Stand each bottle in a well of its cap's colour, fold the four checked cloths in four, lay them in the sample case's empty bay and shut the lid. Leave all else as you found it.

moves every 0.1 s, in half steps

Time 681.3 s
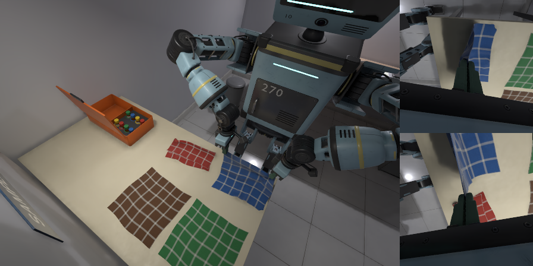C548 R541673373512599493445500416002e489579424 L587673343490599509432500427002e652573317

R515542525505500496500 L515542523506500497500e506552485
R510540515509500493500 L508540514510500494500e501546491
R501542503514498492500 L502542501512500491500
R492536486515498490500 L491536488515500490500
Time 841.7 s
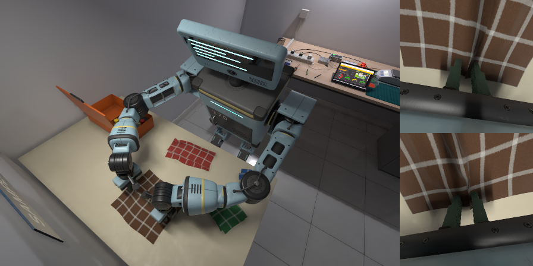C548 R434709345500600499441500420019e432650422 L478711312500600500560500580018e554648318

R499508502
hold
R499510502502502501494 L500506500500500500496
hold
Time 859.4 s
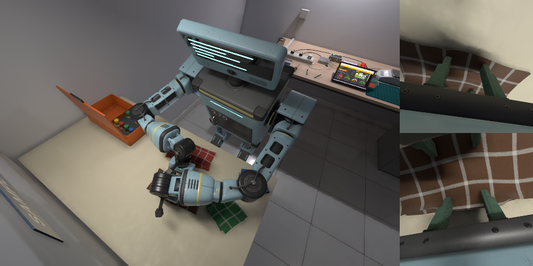C548 R489708351491597478408500539054e439661417 L481708332508598518408500539054e553649320

R500506500 L500506500
R500510500 L500512500
R498510499 L501512503
R498508499 L501508503
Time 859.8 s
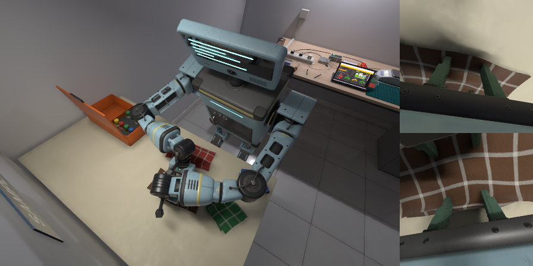C548 R489709351491597478408500539054e439662418 L481710332508598518408500539054e553650320

R498506499 L501510503
hold
L500508500
R498506499502500501494 L500508500500500500493
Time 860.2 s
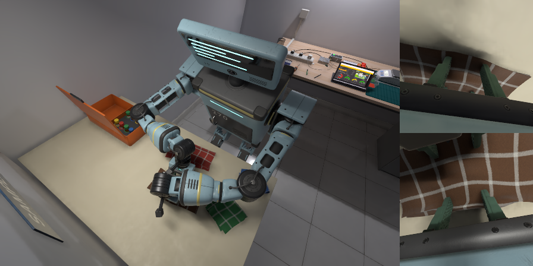C548 R489709351491597478408500539053e439662418 L481710332508598518408500539053e552650320

hold
hold
hold
R498508499499500502495 L501508498500500500496
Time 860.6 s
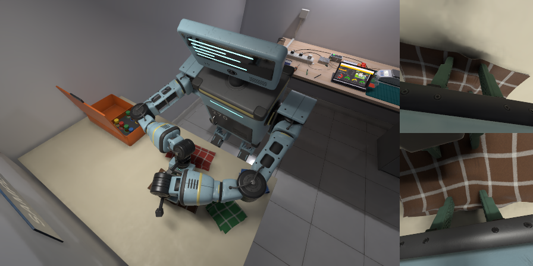C548 R489709351491597478408500539048e439662418 L480710332508598518408500539048e552650320

hold
R497506501502500501496 L500508500500500500494
hold
R497508501502500501494 L500508500500500500496
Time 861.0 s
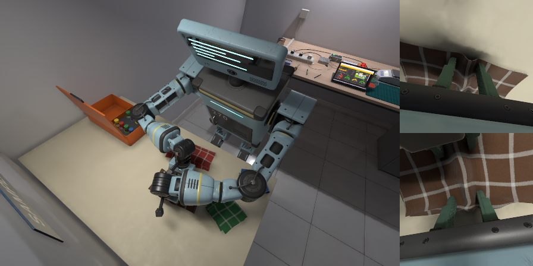C548 R489709351491597478408500539033e439662418 L480710332508598517408500539034e553650320

hold
R497506501502500501495 L501508498503500499494
hold
R498508499501500503495 L500508500500500500495
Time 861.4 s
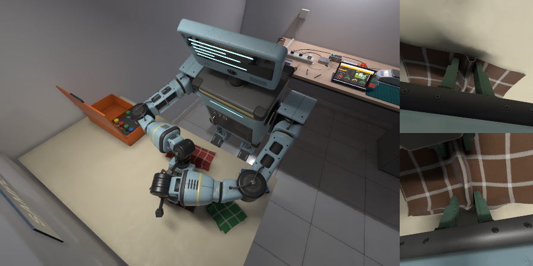C548 R489709351491597478408500539024e439662418 L480710332508598518408500539024e553650320

hold
R497508501500500500495 L500508500500500500495
hold
R497506501502500501494 L501508498500500500495
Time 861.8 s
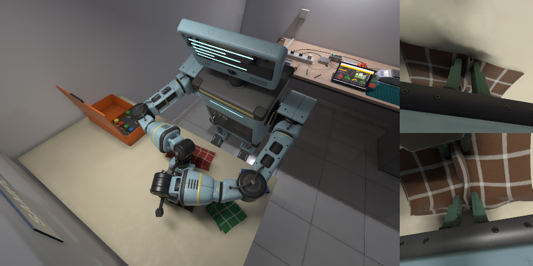C548 R489709351491597478408500539014e439662418 L480710332508598518408500539014e553650320

hold
R500508500502500501493 L501508498500500500493
R500508500500500500493 L500508500501500498493
hold
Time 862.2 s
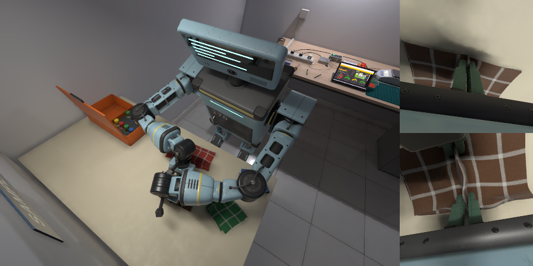C548 R489709351490597478408500539008e439662417 L480710332508598518408500540005e553650320

hold
L501508498500500500495
hold
R499506502
hold
R499508502 L501510498
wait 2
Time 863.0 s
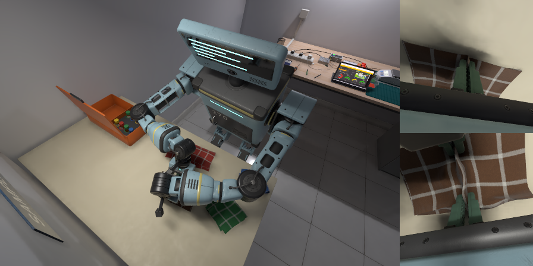C548 R489709351490597477408500539008e439662418 L480710332508598518408500540004e552650320

R500500500 L501502498
R500492500 L501494498
R500478500 L501480498
R500468500 L500468500
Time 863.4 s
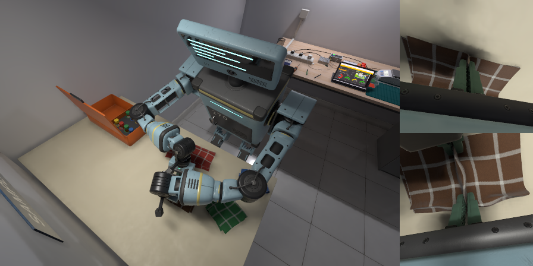C548 R488706351490597478408500539006e439661417 L481707332508598518408500539004e553649319

R500464500 L500462500
R500464500 L500464500
R500468500 L500470500
R501474498 L500474500
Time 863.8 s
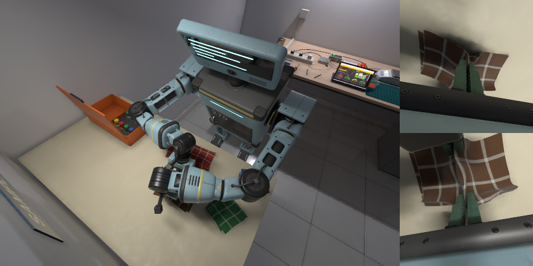C548 R489698351491597478408500539006e438658416 L481700332508598518408500540004e553645318

R501482498 L500480500
R498488499 L500486500
R500494500
R500498500
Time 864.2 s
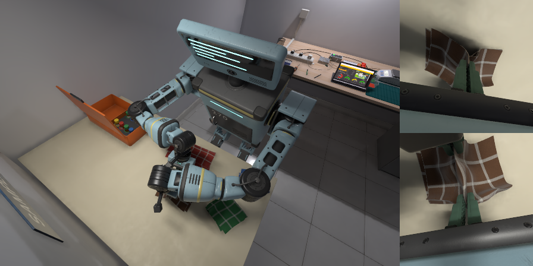C548 R489696351490597478408500539006e438656415 L481697332508598518408500539004e553644318

R500500500
hold
R500498500 L499498502
R500490500 L499490502
R500478500 L500478500
R500464500 L501466498
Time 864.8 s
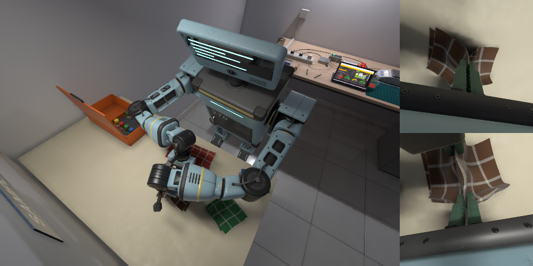C548 R488694351491597478408500539006e438655415 L480695332508598518408500540004e553642318

R500454500e497470489 L501456498
R501448498e494452487 L502450501
R498448499502500501500e493444489 L500450500500498500500
R491456495502492504500e495452492 L497456498501492503500
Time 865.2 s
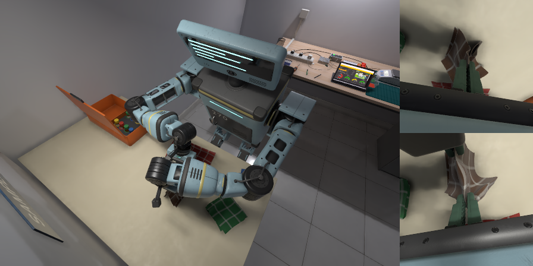C548 R488683351490597478408499539006e437646413 L481685332508598518408500539004e553637317

R484466491502482508500 L491466492502484508500
R471474485503478511500 L484474484503478511500
R461478479503476511500 L478478478503476511500
R454484475503478511500 L472480472503476511500
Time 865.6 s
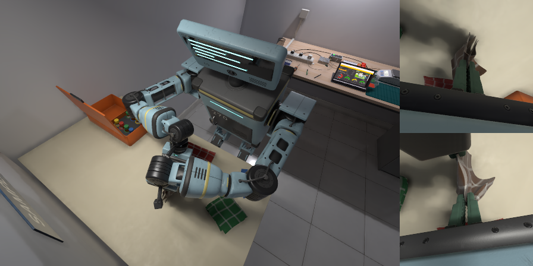C548 R483677348487597478403492524006e436640413 L478678329498598520403493525004e554635316

R452486472503480511500 L468482467502478513500
R452488472501478510490 L467486465502478513500
R452492472501478510500 L467490465503476511500
R451496473501478510500 L468494467500476512500
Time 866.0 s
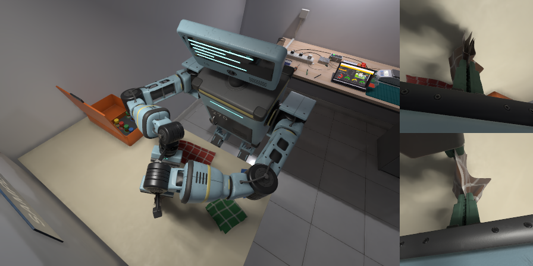C548 R472674342483596477402484508003e435637414 L471675321486597521402484508004e554634316

R451498473502478513500 L472498469499476513500
R450498471499478513500 L472500469499476513500
R451500469497478512500 L469502470499476513500
R451502469497478512500e496492507 L468502472497478512500
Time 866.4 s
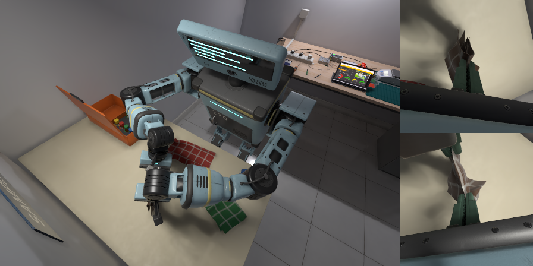C548 R461674335478594474403475492003e434635415 L464675315474595516404475491004e553634316

R453504470497478512500e497494505 L468504472497478512500
R453504470497478512500e497504505 L470504473496476514500
R455508474497478512500 L475508476496476514500
R464508479497478512500 L479506481497478512500
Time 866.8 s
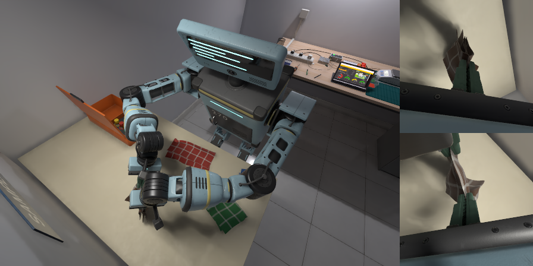C548 R451675329475591468409466477003e433635416 L458676309463592509409466475004e553635317

R475508483497478512500 L485508486497480512500
R489512491497484512500 L493512491497486512500
R501514498497490512500 L502514497497492512500
R508514502497494510500 L506512501497496510500
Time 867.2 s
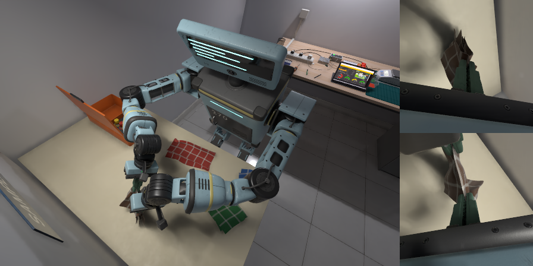C548 R448677327470588463416458467003e432636417 L456678307454589502416457467004e557638314

R510512503498498508500 L510510503498498508500
hold
L502502501
hold
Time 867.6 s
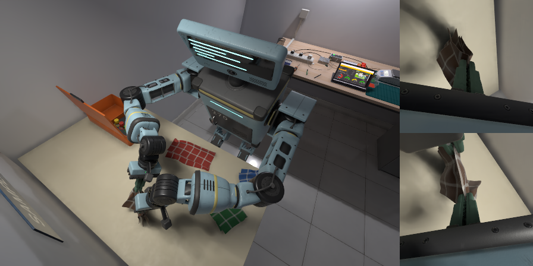C548 R449679327468586462418454466003e433637417 L457680308451587501418454467004e560640313

hold
hold
hold
hold
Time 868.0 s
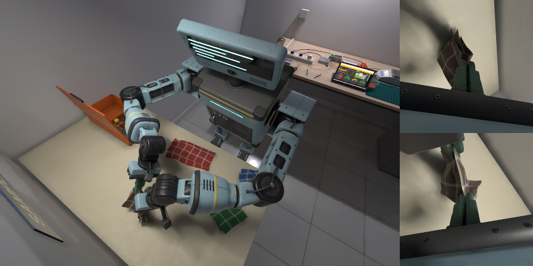C548 R449679327468587462418454466003e433637417 L457680308451587501418454467004e560640313

hold
hold
hold
hold
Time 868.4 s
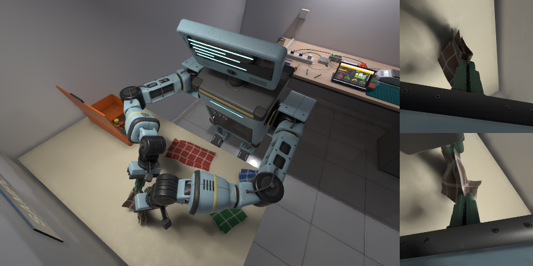C548 R449679327468587462418454466003e433637417 L457680308451587501418454467004e560640313

hold
hold
hold
hold
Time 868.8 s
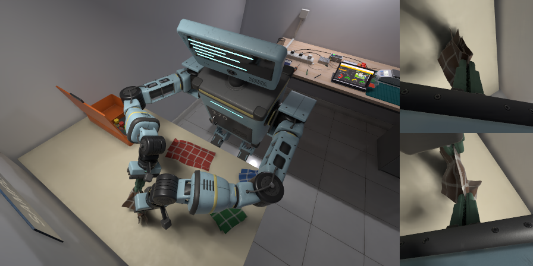C548 R449679327468587462418454466003e433637417 L457680308451587501418454467004e560640313

hold
hold
hold
hold
hold
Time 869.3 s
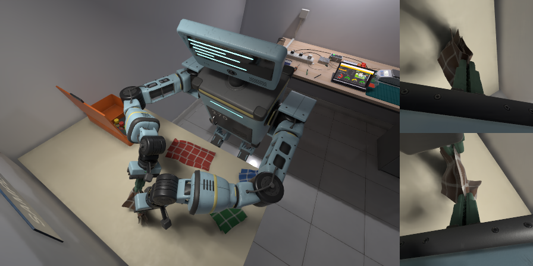C548 R449679327468587462418454466003e433637417 L457680308451587501418454467004e560640313

R503508502499500502500 L504508500499500502500
R507516504497500505500 L508516502497500505500
R515522506498500508500 L515522506498500508500
R522524510497500510500 L523522509497500510500
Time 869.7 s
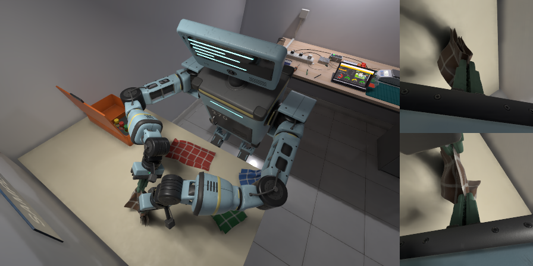C548 R452682328464585460419451467003e433639417 L459683309447585500420450468004e564643311

R530520513497498510500 L529518510497500510500
R536514514497498510500 L534514513497500510500
R539510516498500508500 L538510515498500508500
R539510516499502506500 L539510516497500505500
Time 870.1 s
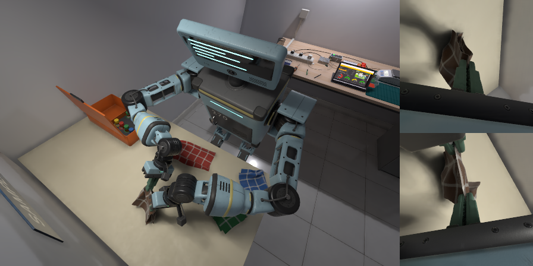C548 R459685331459581458423445469003e434641416 L467686312442582498423444469004e574647307

R538510515499500506500 L539510513497500505500
R536510514 L537510512
R531508514498500503500e506498490 L531508511500500504500
R526506511e506498490 L524504510
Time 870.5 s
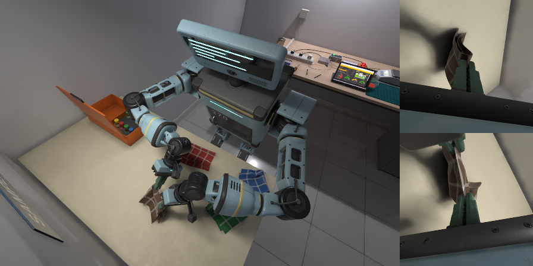C548 R467687334457579457425442469003e436642413 L474688315440580497425442470003e582649305

R518504508 L518504508499500502500
R513502505 L513504505
R508502502 L508502502
hold
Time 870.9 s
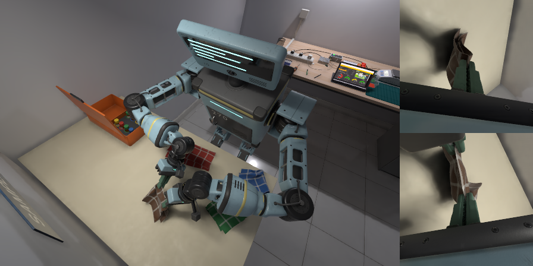C548 R469688335457579457425442469003e437643412 L477689316439580497425441470003e585650304

R500500500499500502500
hold
hold
hold
R505504503 L506506501
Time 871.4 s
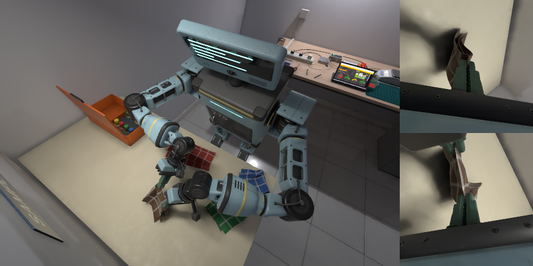C548 R469688335456579457425441470003e437643412 L477689316439580497425441470003e585650304

R515510506 L515512506e515500497
R524518510 L523518509
R530522513 L529520510
R531526514 L532526512
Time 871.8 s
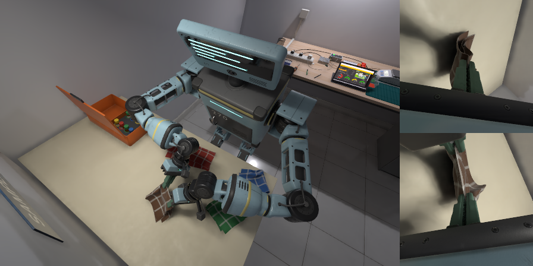C548 R475692337456579456425441470003e439645410 L482693318439579497425441470003e590651304

R531526514 L531526514
R531530514 L532530512
R530532513 L531532511
R530532513 L529532510
